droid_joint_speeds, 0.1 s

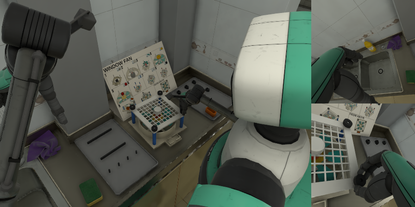R joints -20 17 15 122 -8 -81 55, 335 -421 908, 2 1 -100, 52 -85 0, 20, tips 16 28 124, 24 65 125, 5 62 125, -10 42 56, -22 42 51. L joints 95 44 -46 110 73 -115 53, 423 173 1387, 0 0 -100, -100 0 0, 96, tips 15 12 123, 21 -106 124, 4 -106 125, -13 -107 122, -28 -104 102. Torso joints 394. Base. Camera 59 356 1719, 35 -64 -69, -87 -49 1

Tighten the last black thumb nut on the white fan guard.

[0.04, 0.00, -0.04, -0.01, -0.06, -0.11, 0.05, 0.94, 0.000, 0.000, 0.000, 0.000, 0.000, 0.000, 0.000, 0.000, 0.000, 0.000, 0.000, 0.000, 0.000, 0.000, 0.000, 0.00, 0.01, 0.01, 0.02, 0.01, -0.01, 0.01, 0.00, 0.000, 0.000, 0.000, 0.000, 0.000, 0.000, 0.000, 0.000, 0.000, 0.000, 0.000, 0.000, 0.000, 0.000, 0.000, 0.000, 0.000, 0.000, 0.00]
